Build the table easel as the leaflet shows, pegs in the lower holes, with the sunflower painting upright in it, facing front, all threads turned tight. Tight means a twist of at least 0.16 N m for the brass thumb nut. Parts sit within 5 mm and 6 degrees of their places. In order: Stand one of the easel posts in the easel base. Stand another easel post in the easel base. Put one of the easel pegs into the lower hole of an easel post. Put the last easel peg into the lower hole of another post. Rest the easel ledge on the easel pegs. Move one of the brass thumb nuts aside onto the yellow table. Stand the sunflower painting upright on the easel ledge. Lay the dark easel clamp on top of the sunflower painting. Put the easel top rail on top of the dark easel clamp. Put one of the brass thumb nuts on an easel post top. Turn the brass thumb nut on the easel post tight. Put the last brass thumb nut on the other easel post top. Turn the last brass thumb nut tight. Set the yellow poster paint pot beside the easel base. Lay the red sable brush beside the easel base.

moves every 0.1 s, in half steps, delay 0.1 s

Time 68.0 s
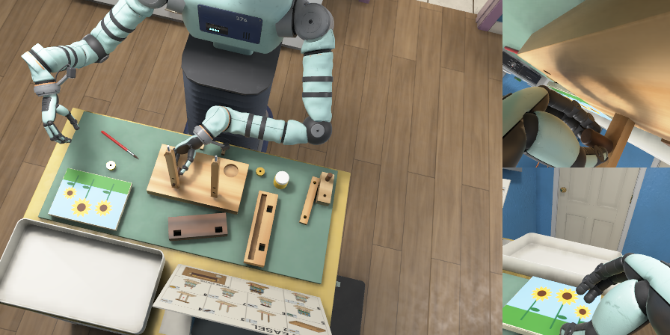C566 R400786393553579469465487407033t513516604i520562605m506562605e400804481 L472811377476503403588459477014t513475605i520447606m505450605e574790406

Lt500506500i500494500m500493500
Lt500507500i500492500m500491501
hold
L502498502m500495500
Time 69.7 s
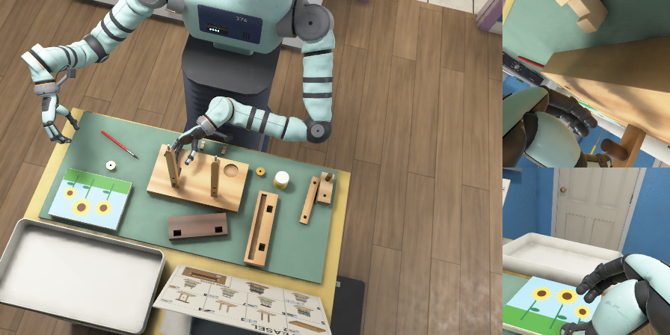C566 R400786393553579469465487407033t513516604i520562605m506562605e400804481 L475810386479507403589461478031t512482605i520439606m506439605e575794410

L518476502531484508500e502498500
L522476501531484508500
L526476498532484510500
L530478498532484510500
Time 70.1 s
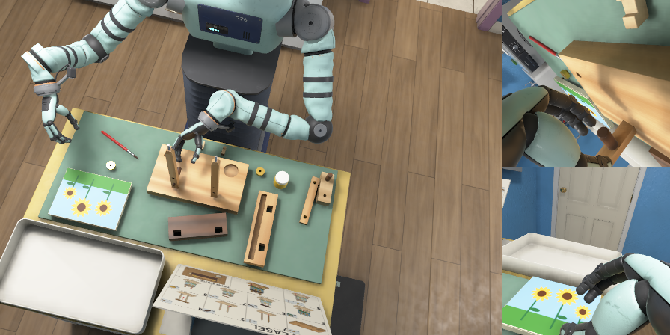C566 R400786393553579469465487407033t513516604i520562605m506562605e401804481 L480806386489530405594472480034t512484604i520437605m506438605e576794410

L536480499531484508500
L542480498529484508500
L550480497529484508500
L560482496531484508500
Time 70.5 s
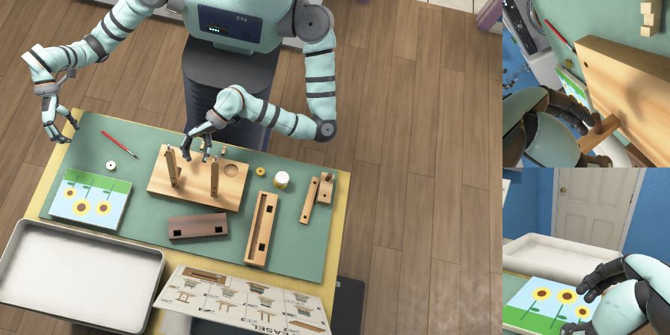C566 R400786393553579469465487407033t513516604i520562605m506562605e401804481 L489803385497551414597482486034t512484604i520437605m506438605e582794411

L576484496531484508500
L590486496529484508500
L600488494527484508500
L604490494527486508500
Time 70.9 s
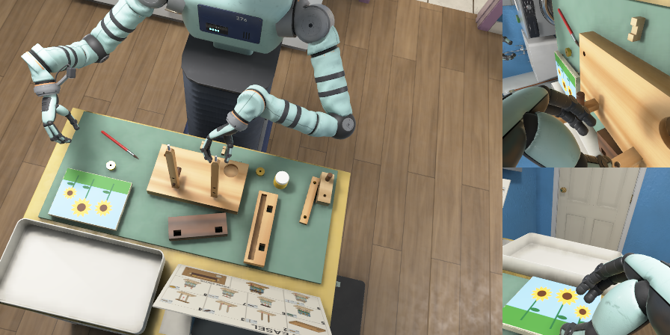C566 R400786393553579469465487407033t513516604i520562605m506562605e401804481 L507801384503569428599490494034t512484604i520437605m506438605e598789414

L606490494527486506500
L606492494529486506500
L606496494529486506500
L606498494527484506500
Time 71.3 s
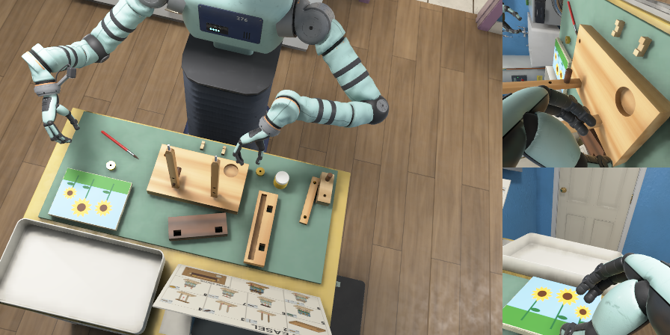C566 R400786393553579469465487407033t513516604i520562605m506562605e401804481 L533801383505585447600496504034t512484604i520437605m506438605e620777423

L608498491529484508500
L608500491529486508500
L606504492529486506500e549436562
L606506492529484506500e536446558
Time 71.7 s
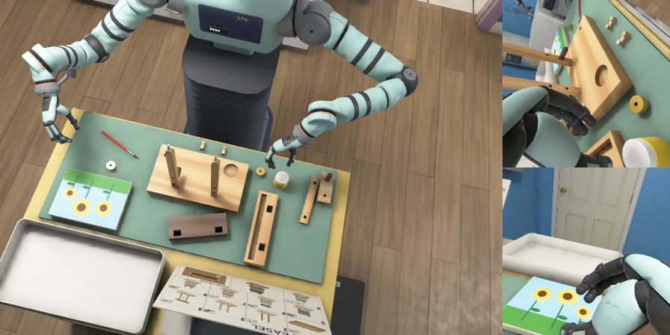C566 R400786393553579468465487407033t513516604i520562605m506562605e401804481 L554801381505594465599499513034t512484604i520437605m506438605e635761438

L606506494529484508500
L606506494529484508500
L602508494529486506500
L598508493527486504500
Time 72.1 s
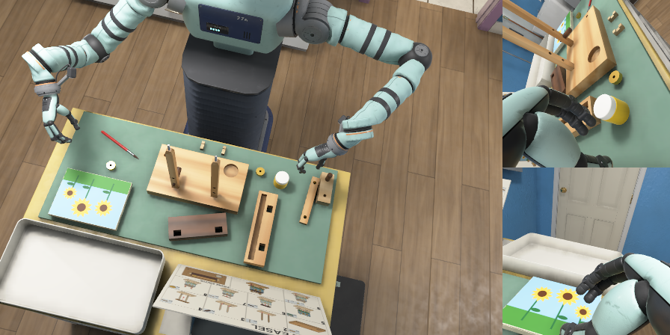C566 R400786393553579468465487407033t513516604i520562605m506562605e401804481 L576803380502599487597502524034t512484604i520437605m506438605e640751448

L578506495523488503500
L554504499516492502500
L528502500508496501500
L510498503
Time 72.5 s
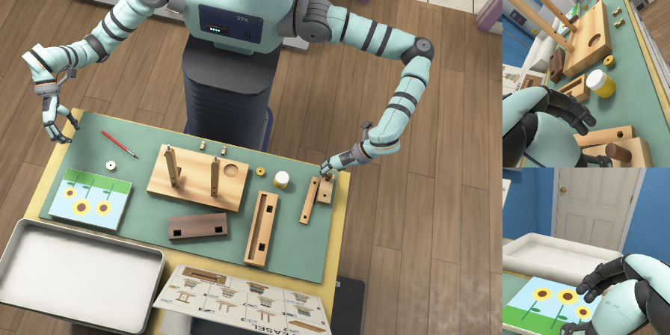C566 R400786393553579469465487407033t513516604i520562605m506562605e401804480 L589805379499600500595501530034t512484604i520437605m506438605e640750450

hold
hold
L498498502
hold
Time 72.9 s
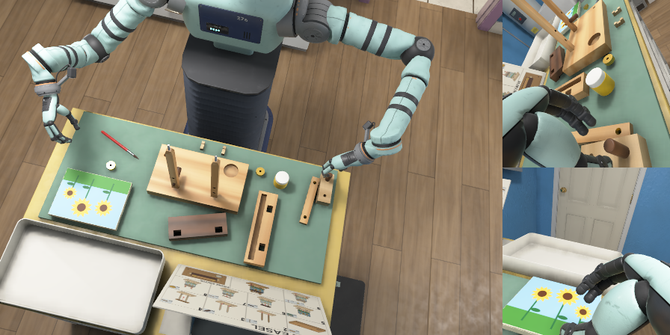C566 R400786393553579469465487407033t513516604i520562605m506562605e401804480 L589805379500600500595500531034t512484604i520437605m506438605e640750450

L498506502
L498520502
L498530502
L498530502
